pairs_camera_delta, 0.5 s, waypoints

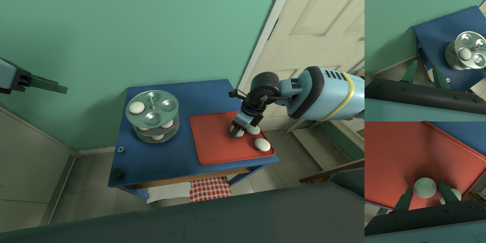R 230 35 506, 0 61 79, 71 -56 43, 66. L -369 -102 357, 29 8 95, 87 40 -30, 40. Base. Camera 1250, 0 -61 -79

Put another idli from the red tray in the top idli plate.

R: position x=+0 y=+0 z=+0 grip=-17 | L: position x=+0 y=+0 z=+0 | base forward=+0 left=+0 turn_left=+0.0
